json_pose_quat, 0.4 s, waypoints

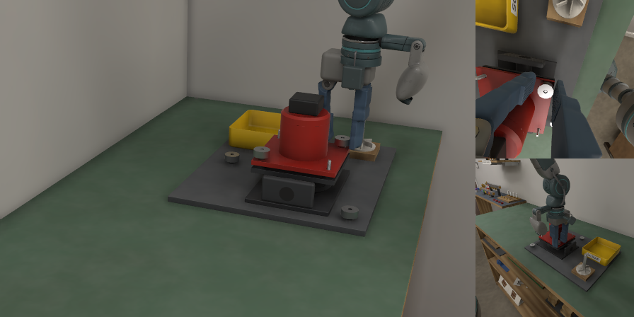R 532 27 87, 0 1 -100, -98 -20 0, 34. Camera 40 1086 488, 53 -77 -36, -82 -58 4
{"arm": {"position": [0.532, 0.027, 0.087], "rotation": [0.002, -0.775, 0.631, 0.002], "gripper": 0.034}}

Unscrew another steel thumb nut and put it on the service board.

{"arm": {"position": [0.530, 0.040, 0.086], "rotation": [0.001, -0.444, 0.896, 0.001]}}
